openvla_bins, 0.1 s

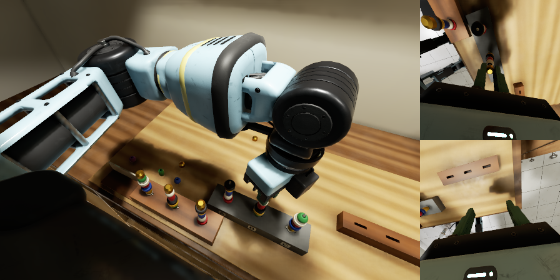R 401 198 233, -1 68 73, 89 34 -31, 70. L 111 103 345, 0 68 74, 84 -40 37, 17. Base. Camera 1267, 0 -68 -74

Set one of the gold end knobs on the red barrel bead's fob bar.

128 128 128 128 128 128 163 128 129 130 128 128 128 0 128 128 128
